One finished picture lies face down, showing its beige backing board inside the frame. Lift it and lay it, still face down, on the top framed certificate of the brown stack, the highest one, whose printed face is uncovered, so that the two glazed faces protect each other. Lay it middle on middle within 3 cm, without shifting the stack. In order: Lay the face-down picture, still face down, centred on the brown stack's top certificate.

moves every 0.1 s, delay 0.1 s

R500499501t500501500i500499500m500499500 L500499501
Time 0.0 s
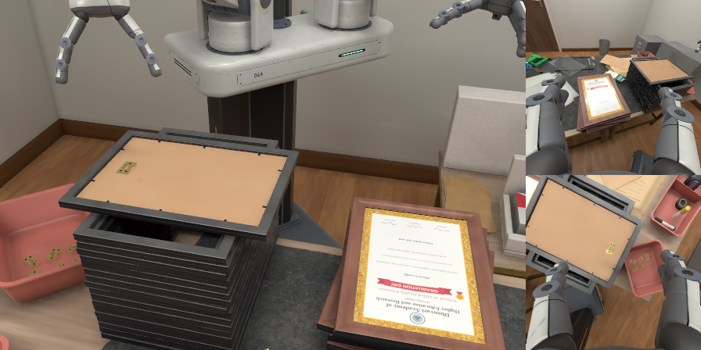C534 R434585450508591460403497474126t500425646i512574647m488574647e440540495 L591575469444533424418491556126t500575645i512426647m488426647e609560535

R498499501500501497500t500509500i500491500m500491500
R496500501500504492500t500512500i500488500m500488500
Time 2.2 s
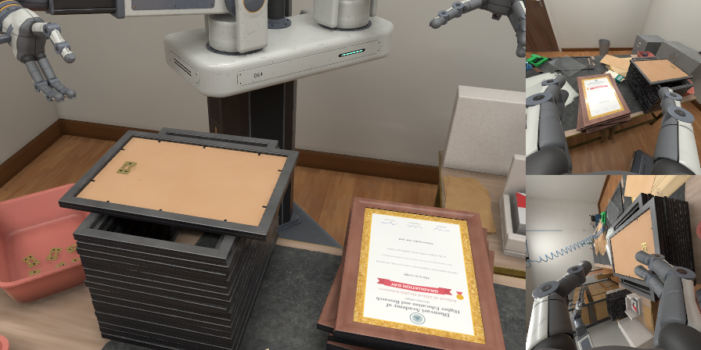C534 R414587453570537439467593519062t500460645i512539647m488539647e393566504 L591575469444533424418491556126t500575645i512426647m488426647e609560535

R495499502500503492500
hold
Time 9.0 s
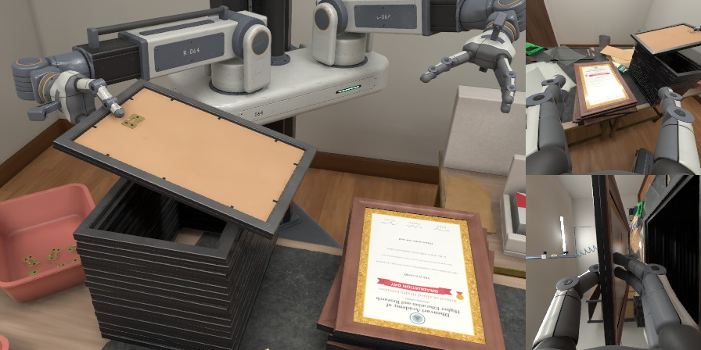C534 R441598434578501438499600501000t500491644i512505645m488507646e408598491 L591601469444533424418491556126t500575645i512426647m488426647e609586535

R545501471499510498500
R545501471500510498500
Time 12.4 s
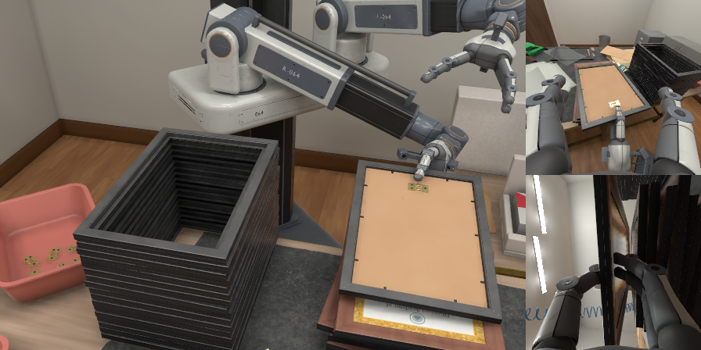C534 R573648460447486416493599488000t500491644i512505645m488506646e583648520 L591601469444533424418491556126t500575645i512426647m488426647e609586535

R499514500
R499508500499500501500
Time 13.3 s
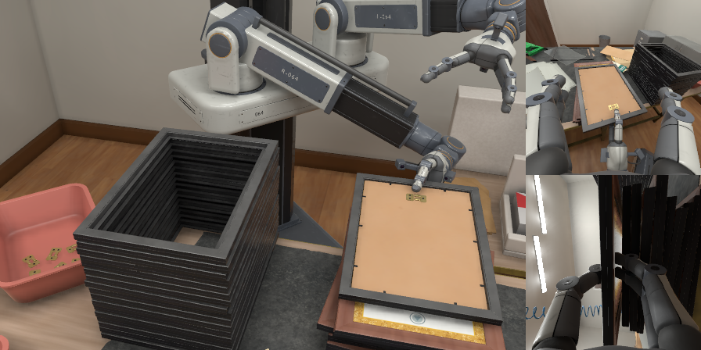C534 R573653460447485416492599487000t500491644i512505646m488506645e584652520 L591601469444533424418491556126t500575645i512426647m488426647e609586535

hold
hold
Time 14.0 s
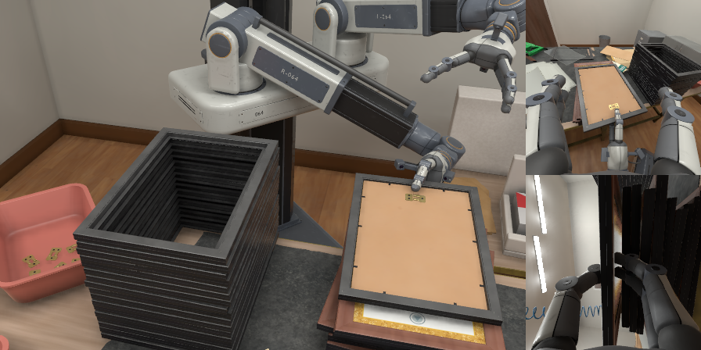C534 R572653460447485416492599487001t500489645i512506646m488507646e583652520 L591601469444533424418491556126t500575645i512426647m488426647e609586535

Rt500492500i500510500m500509500
Rt500485501i500519500m500519500
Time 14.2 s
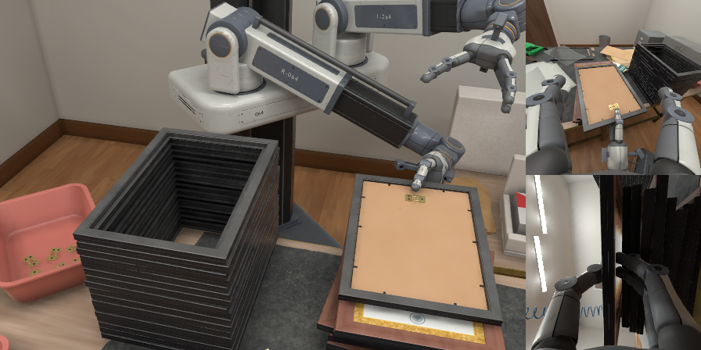C534 R572653460447484416492599487006t500487644i512510646m488510646e583652520 L591601469444533424418491556126t500575645i512426647m488426647e609586535

Rt500488501i500520500m500520500
Rt500492500i500512500m500512500
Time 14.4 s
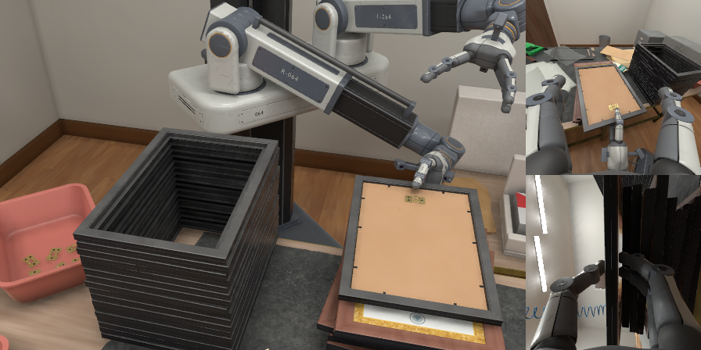C534 R572653460448484416492599487017t500482645i512516646m488516646e583652520 L591601469444533424418491556126t500575645i512426647m488426647e609586535

Ri500503500m500503500
hold
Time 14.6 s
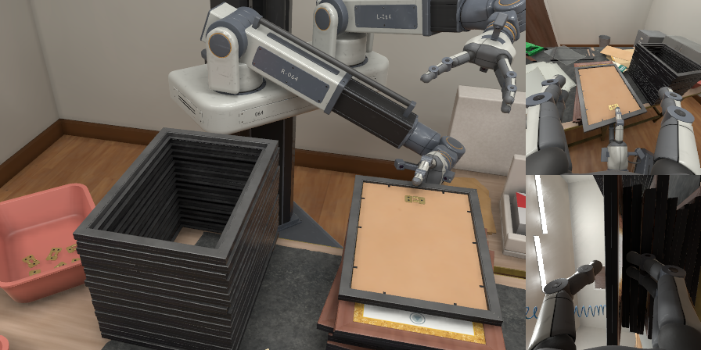C534 R572653460447484416492599487037t500474645i512528646m488528646e583652520 L591601469444533424418491556126t500575645i512426647m488426647e609586535

Rt500499500
R500500500
Ri500499500
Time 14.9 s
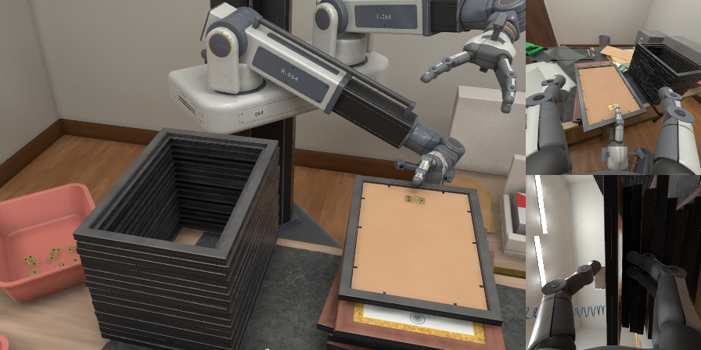C534 R572653460447484416492599487036t500474645i512527646m488527646e583652520 L591601469444533424418491556126t500575645i512426647m488426647e609586535

R499500501
hold
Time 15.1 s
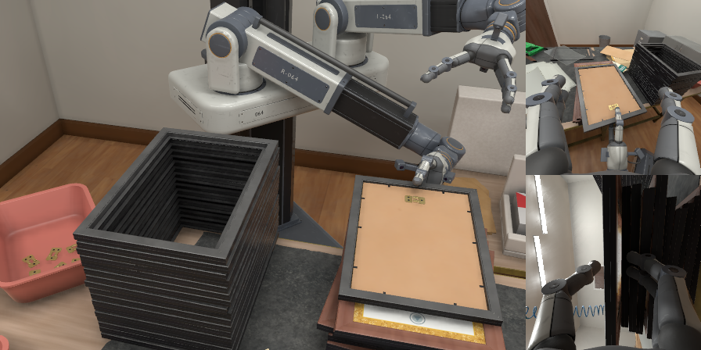C534 R572653460447484416492599487036t500473645i512526646m488526646e583652520 L591601469444533424418491556126t500575645i512426647m488426647e609586535

R499500500
hold
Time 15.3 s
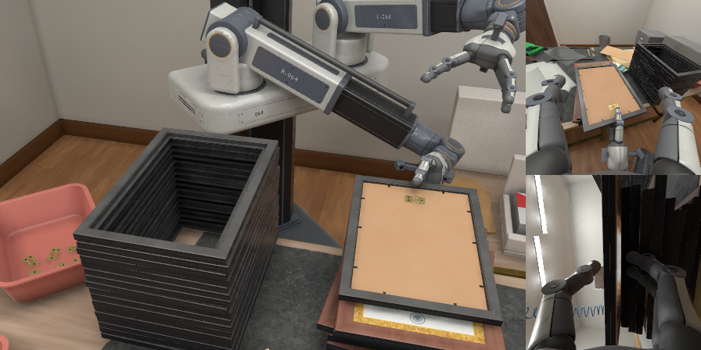C534 R572653460447484416492599487036t500473645i512526646m488526646e583652520 L591601469444533424418491556126t500575645i512426647m488426647e609586535

R501499506
R502499517
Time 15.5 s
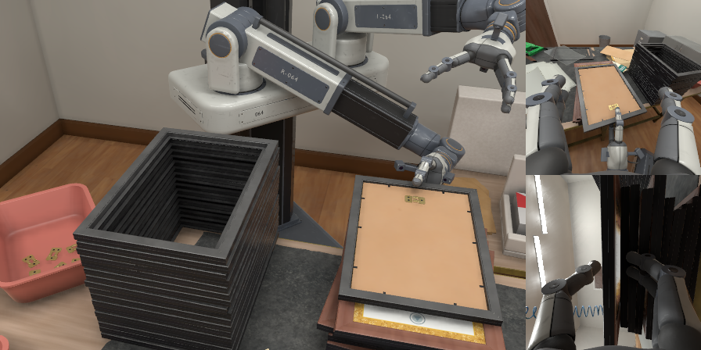C534 R572654461447484416492599487036t500473645i512526646m488526646e583653521 L591601469444533424418491556126t500575645i512426647m488426647e609586535

R504499527
R505498533
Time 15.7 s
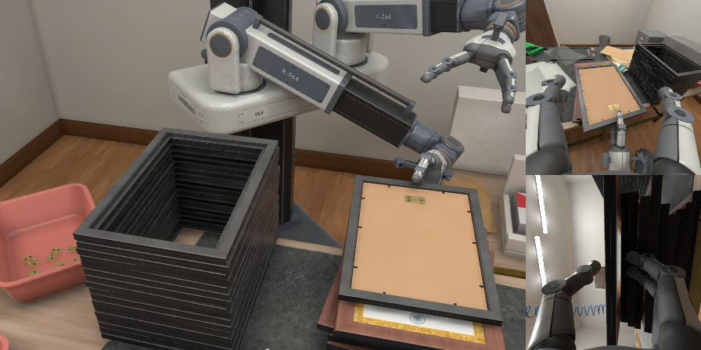C534 R573654465448484416492599487036t500473645i512526646m488526646e583653522 L591601469444533424418491556126t500575645i512426647m488426647e609586535

R504494530
R501487520
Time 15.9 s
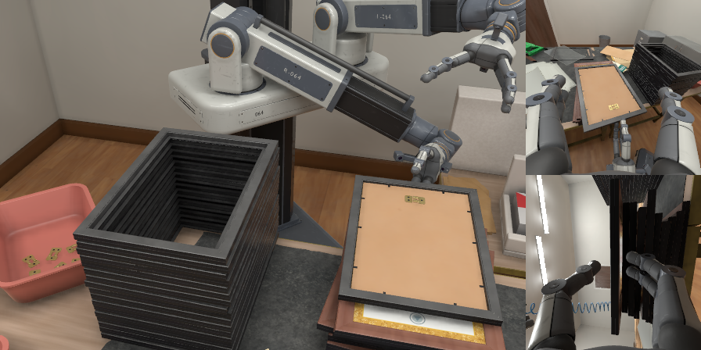C534 R574653472448484416492599487036t500473645i512526646m488526646e584652528 L591601469444533424418491556126t500575645i512426647m488426647e609586535

R499484508
R497485499
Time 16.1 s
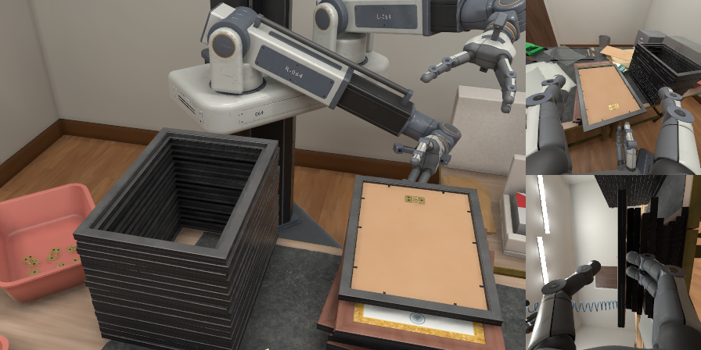C534 R574650475448484416492599487036t500473645i512526646m488526646e584650532 L591601469444533424418491556126t500575645i512426647m488426647e609586535

R495489491
R495494485
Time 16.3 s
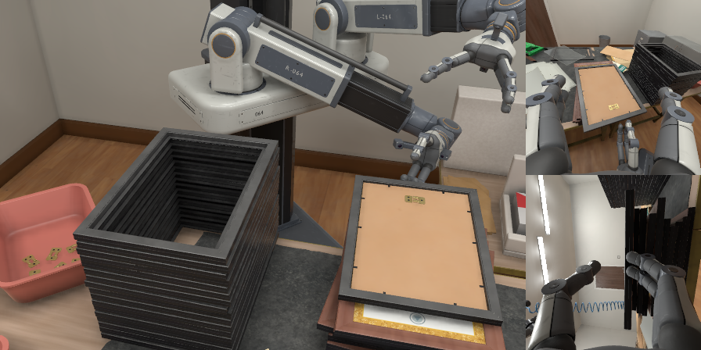C534 R574648474448484416492599487036t500473645i512526646m488526646e584648532 L591601469444533424418491556126t500575645i512426647m488426647e609586535

R495498483
R495499482
